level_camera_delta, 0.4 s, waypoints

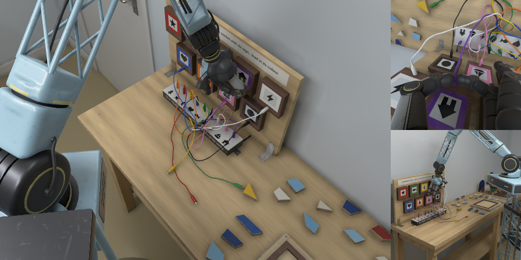R 124 911 843, 40 92 -1, -66 29 69, 3, tips 0 -15 159, 30 94 177, 0 11 162, -30 93 177. Base. Camera 1156, 0 80 60, 100 0 0

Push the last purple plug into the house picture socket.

R506500505500500500497t500511493i500500500m500482488r500501500
